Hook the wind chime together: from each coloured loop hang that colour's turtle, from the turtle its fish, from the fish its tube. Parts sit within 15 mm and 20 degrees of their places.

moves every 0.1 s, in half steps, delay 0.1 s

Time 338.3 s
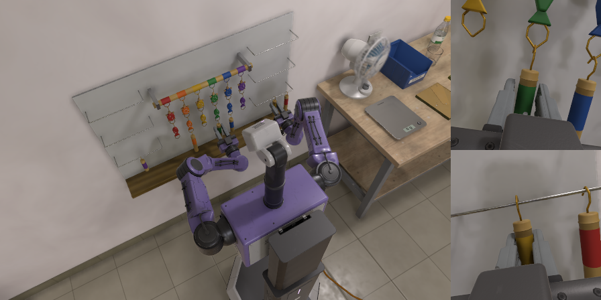C554 R538823556457474586590500545021e564759481 L465816514457474586589500545045e442775424

R519488461e510476494 L507500489
R524494448 L512498476
R518496439 L520500457
R505496433 L519500443e504478501
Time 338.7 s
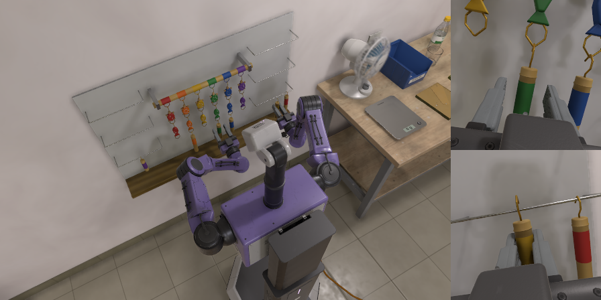C554 R541822549457475587589500545021e566755480 L466816512457474586589500545051e443775424

R480494436 L500504436500504500500
R453492436 L470506434500508500500
R427490442 L432512437500512500500
R410488445 L405516439500514500500e429470469
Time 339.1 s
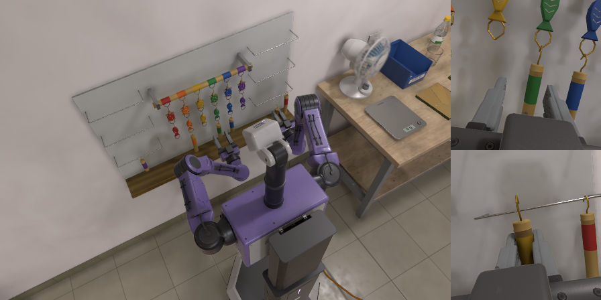C554 R537821537457474587590500544021e562752479 L465817501460475588591500542051e441770423

R401488449 L386518441502514500500e421474461
R399488448 L380518442502514500500e420472455
R401488451 L378518439500514498500e427474452
R401486451 L380518440500514500500e428478449
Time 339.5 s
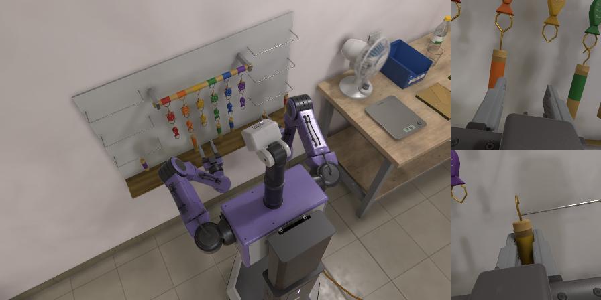C554 R520819528457474587590500544021e555750477 L446820491468474591594500534051e428764417

R401488451 L380518440500514500500
R399488448 L380518442500514500500
R399488448e460502485 L380520442500512500500
R401488449 L380518442500512500500
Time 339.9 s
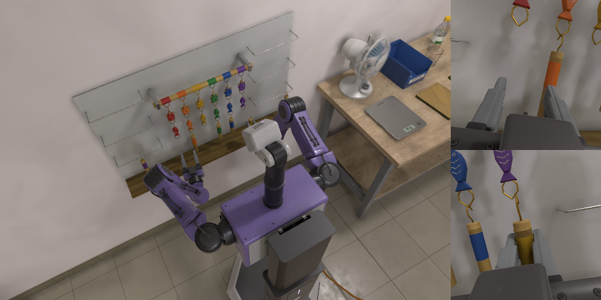C554 R502816519457474587590500544021e547749474 L425824480476475594597500525051e416760408

R401488449 L380518440
R402488451 L378518439
R404488451 L380518440
R412488455 L382518442
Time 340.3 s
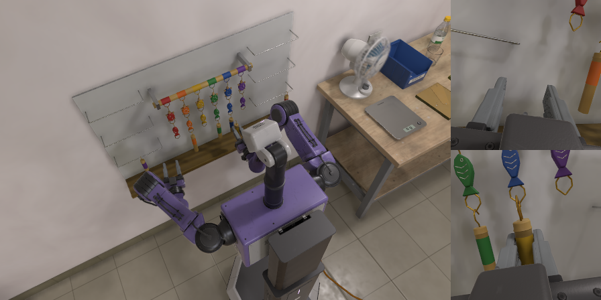C554 R485814511457474587590500544021e539750471 L404827469480475595598500520051e408759400

R423490460e469510485 L395516449
R438492467e476510488 L411514457
R454494477e483508492 L435510469
R469496485e489506495 L456506478500500500500
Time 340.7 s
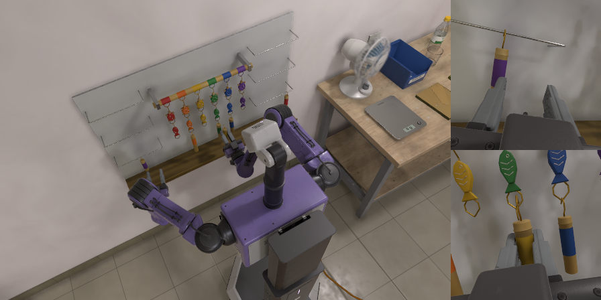C554 R471813504457474587590500544021e533752468 L385830461480475595598500520051e403761394

R484498490 L476504488
hold
L498500500
hold
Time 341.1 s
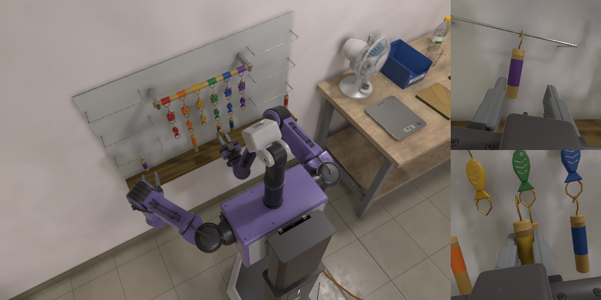C554 R468812502457474586589500545021e531753467 L381831458480475595598500520051e402762392

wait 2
R491500496 L496494509
R477500491 L491490521
R455500482 L483482537
R439502478 L476480550
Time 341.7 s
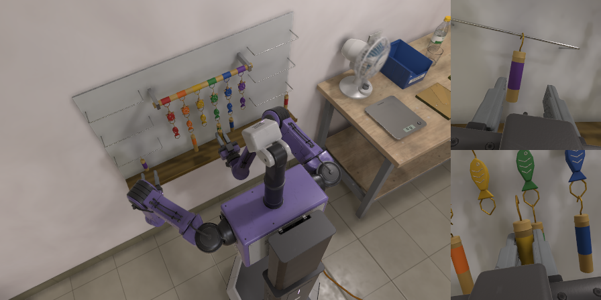C554 R466812501457474586590500545021e530754466 L380829461480475595598500520051e402762393

R431502486 L471478557
R434500499 L471480557
R449500517 L477486548
R465500527 L484490535500500500478
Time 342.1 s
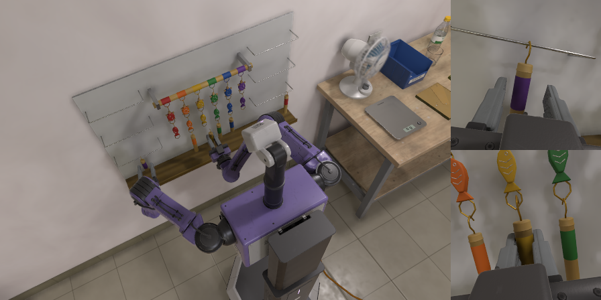C554 R454812499457474587590500544021e525758464 L375826470481474595598500520051e405761396

R478500534 L491494521
R484500533 L496496507500500500465
R488506526
R492514517
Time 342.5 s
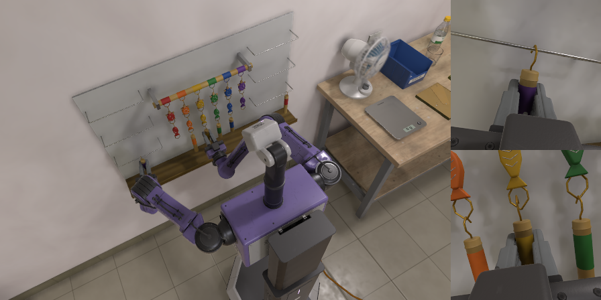C554 R450813505457474586590500545021e526762466 L373825474481474595598500520021e405762397

R496518507e503524507
R499518504e501520504 L500498500
R500512500 L502490498
R500506500500500500530 L503484495
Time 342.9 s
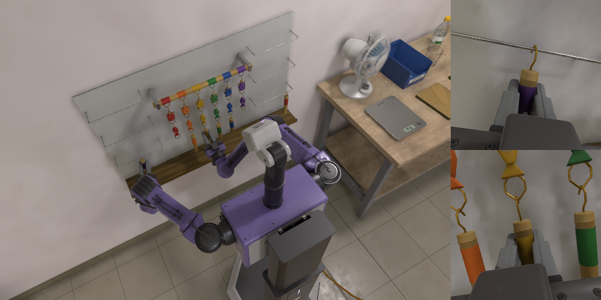C554 R449816507457474586590500545021e526765467 L373825474481474595598500520021e405762397

L507480485
R502500498 L514484473
R507500489 L524490456
R513500478 L533494444
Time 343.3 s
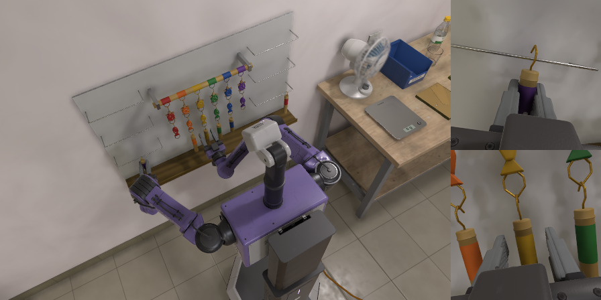C554 R449816507457474587590500544051e526766467 L375822471480475595598500520021e405758396

R521500462 L547496447
R532500450500498500500 L560496462502500500500
R547502457500494500500 L578494491
R564506480500492500500 L593492517
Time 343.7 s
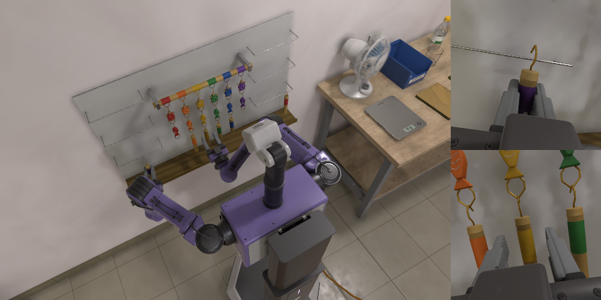C554 R453816500456474586589500545051e525763465 L383821462480474595598500521021e404754392

R584510511500492500500e531472517 L604490538
R601512535 L608490549
R611514552500498500500 L609490554
R616514559 L609490554
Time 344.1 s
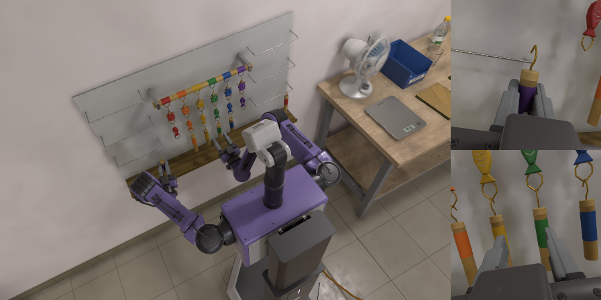C554 R468818501452474584587500549051e529757467 L401820469480474594598500521021e407753396

R618516560e549486528 L609492554
R618516560 L609492554
R618516560 L609490554
R618516560 L609490554
